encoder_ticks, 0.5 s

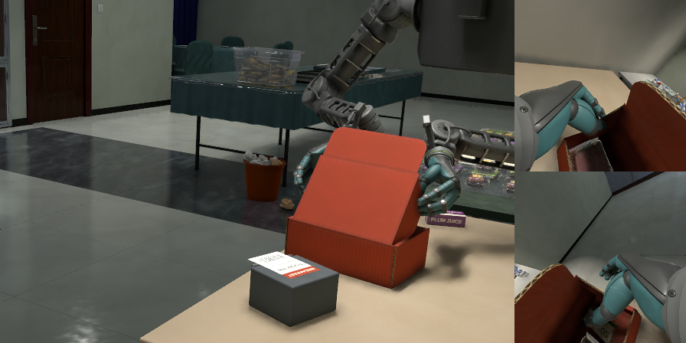R joints 12 35 -52 113 -22 -69 156, 524 -133 958, 70 49 -52, 43 -87 -24, 82, tips 15 -2 124, 21 95 125, 4 95 126, -12 96 122. L joints 3 15 -46 106 -46 -81 153, 507 107 959, 83 -23 -51, -19 -97 14, 0, tips 15 -39 124, 21 -51 126, 4 -52 125, -13 -52 122. Torso joints 489. Base. Camera 1759 680 1312, -76 -61 -23, -64 77 6
2189,2452,1454,3329,1802,1260,3818,82,15,-2,124,21,95,125,4,95,126,-12,96,122,2085,2218,1522,3258,1527,1122,3791,0,15,-39,124,21,-51,126,4,-52,125,-13,-52,122,489,0,0,2048

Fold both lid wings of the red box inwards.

2128,2466,1493,3391,1785,1247,3795,82,15,-2,124,21,95,125,4,96,126,-12,96,122,2084,2218,1523,3259,1532,1123,3789,0,20,-76,103,19,-30,116,4,-43,119,-11,-45,118,489,0,0,2048
